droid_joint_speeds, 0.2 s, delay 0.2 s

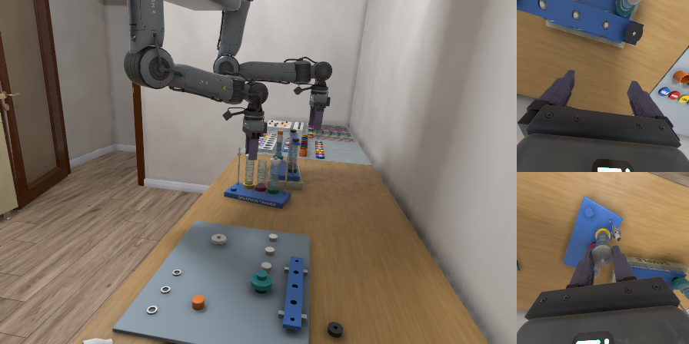R joints -4 4 -70 90 25 -85 6, 174 77 141, 0 -1 -100, -64 76 -1, 34. L joints -14 -6 25 112 3 -97 -4, 310 385 222, 0 0 -100, -42 91 0, 94. Torso joints 710. Base. Camera 611 -888 428, -37 88 -31, 91 41 6

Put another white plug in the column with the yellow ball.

[0.00, 0.00, 0.00, 0.00, 0.00, 0.00, 0.00, 0.52, 0.00, 0.00, 0.00, 0.00, 0.00, 0.00, 0.00, 0.00, 0.000, 0.000, 0.000, 0.00]
